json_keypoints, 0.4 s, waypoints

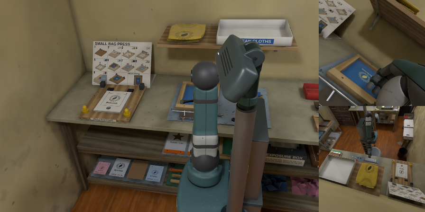R 150 -451 115, 15 -30 -94, 1 -95 31, 30, tips 15 24 124, 22 69 125, 4 69 125. Base. Camera -12 819 1004, 23 -79 -57, -97 -22 -7
{"arm": {"points": [132.1, -415.0, 227.7, 149.7, -427.5, 107.0, 150.4, -475.3, 122.5], "thumb": [14.8, 24.0, 124.1], "index": [21.6, 69.4, 124.7], "middle": [3.7, 69.3, 124.8]}, "base": [0.0, 0.0, 0.000]}

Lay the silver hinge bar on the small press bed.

{"arm": {"points": [132.9, -415.1, 227.5, 150.5, -427.5, 106.8, 151.2, -475.4, 122.3], "thumb": [15.0, 23.5, 124.2], "index": [21.5, 69.5, 124.7], "middle": [3.7, 69.0, 124.9]}, "base": [-15.0, 0.0, -0.002]}
